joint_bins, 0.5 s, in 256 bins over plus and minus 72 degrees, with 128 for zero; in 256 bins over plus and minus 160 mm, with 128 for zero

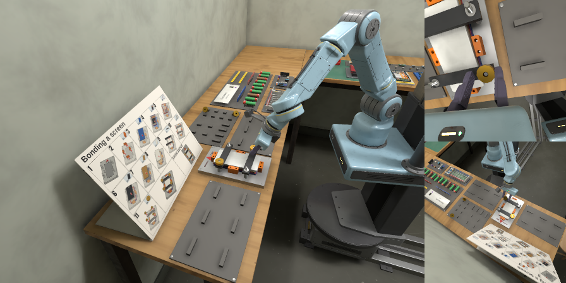R joints -28 33 11 102 -58 42 -105, 558 279 61, 44 -10 -89, -22 -97 0, 38. Torso joints 426. Base. Camera 582 1012 619, 15 -79 -60, -99 -17 -3

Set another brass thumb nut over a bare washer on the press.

129 125 129 126 130 134 124 133 128 128 128 128
